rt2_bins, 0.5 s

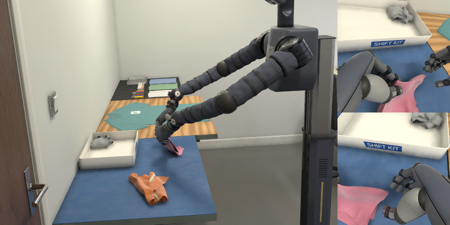R 612 -237 76, -19 57 -80, 96 -5 -26, 37, tips 15 21 124, 21 72 125, 4 73 125, -12 73 121, -27 75 109. L 609 -109 97, -19 -75 -64, -97 7 21, 0, tips 15 -35 126, 20 -51 126, 4 -49 127, -12 -47 121, -27 -49 109. Base. Camera 556 1844 748, 2 -97 -26, -100 0 -6

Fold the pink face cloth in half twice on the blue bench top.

0 114 119 160 171 102 129 158 128 128 128 128 128 128 128 128 128 128 128 128 128 128 128 110 150 199 131 97 134 255 128 128 128 128 128 128 128 128 128 128 128 128 128 128 128 128 128 128
